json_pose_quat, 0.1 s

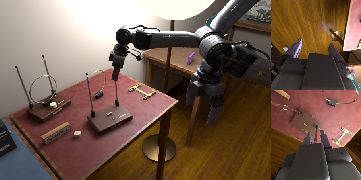R 606 -461 221, 22 -11 -97, -47 -88 0, 32. L 462 -37 280, 0 0 -100, 0 -100 0, 94. Base. Camera 861 321 698, -35 -75 -56, -91 42 0
{"right": {"position": [0.606, -0.461, 0.221], "rotation": [0.028, 0.962, -0.242, 0.122], "gripper": 0.032}, "left": {"position": [0.462, -0.037, 0.280], "rotation": [0.000, 1.000, 0.000, 0.000], "gripper": 0.094}, "base": [0.000, 0.000, 0.000]}

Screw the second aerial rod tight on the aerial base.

{"right": {"position": [0.605, -0.461, 0.216], "rotation": [0.045, 0.953, -0.226, 0.197]}}
